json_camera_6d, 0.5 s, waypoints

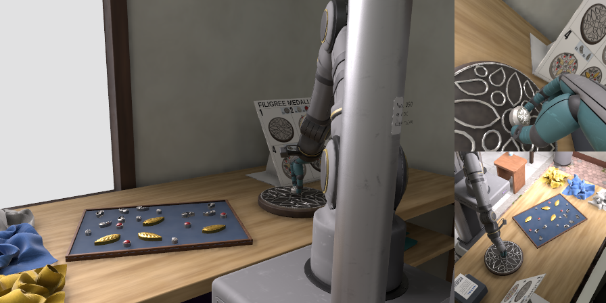R 192 99 1090, 0 97 23, -8 -23 97, 14, tips 13 19 104, 13 56 105, 5 37 58. Base. Camera 373, 0 -98 -21
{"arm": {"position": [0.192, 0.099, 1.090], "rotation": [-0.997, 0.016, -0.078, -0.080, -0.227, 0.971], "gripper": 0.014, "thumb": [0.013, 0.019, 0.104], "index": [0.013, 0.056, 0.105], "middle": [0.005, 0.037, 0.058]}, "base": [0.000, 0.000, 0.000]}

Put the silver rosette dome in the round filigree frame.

{"arm": {"position": [0.191, 0.112, 1.092], "rotation": [-0.997, 0.008, -0.080, -0.079, -0.226, 0.971], "gripper": 0.000, "thumb": [0.013, 0.023, 0.104], "index": [0.013, 0.053, 0.104], "middle": [0.005, 0.037, 0.058]}, "base": [0.000, 0.000, 0.000]}
